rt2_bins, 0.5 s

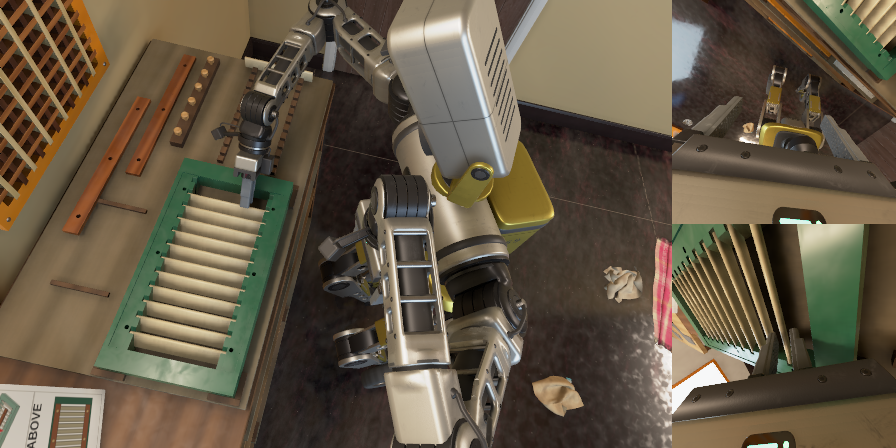R 394 -171 65, 23 53 -82, -32 -76 -57, 18. L 217 103 285, 0 0 -100, 0 -100 0, 110. Base. Camera 403 340 950, -20 -42 -89, -97 20 12

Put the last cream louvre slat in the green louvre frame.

0 95 52 150 100 139 128 214 128 128 128 128 128 128 0 128 128 128
